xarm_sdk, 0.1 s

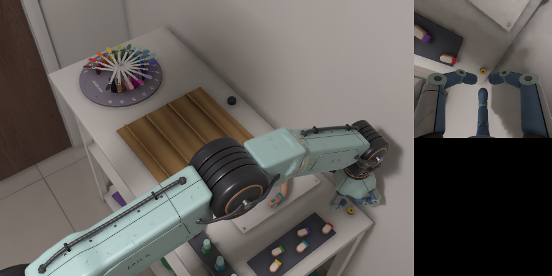R 707 -57 867, 18 1 -98, 98 1 18, 24, tips 0 -20 133, 17 10 133, -17 10 132. Base. Camera 71 -347 1829, 37 52 -77, 82 -57 0
arm.set_servo_cartesian([707.4, -57.1, 867.3, 169.9, -0.2, 90.4])
arm.set_gripper_position(141)
arm.move_thumb(0.0, -20.0, 132.8)
arm.move_index(17.2, 9.8, 132.8)
arm.move_middle(-16.9, 9.8, 132.4)
base.move(0.0, 0.0, 0.0)

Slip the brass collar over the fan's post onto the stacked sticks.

arm.set_servo_cartesian([712.3, -63.6, 836.3, 169.4, 0.0, 90.2])
arm.move_thumb(0.0, -19.4, 132.9)
arm.move_index(16.7, 9.2, 132.8)
arm.move_middle(-16.8, 9.4, 132.4)
base.move(0.0, 0.2, 0.0)
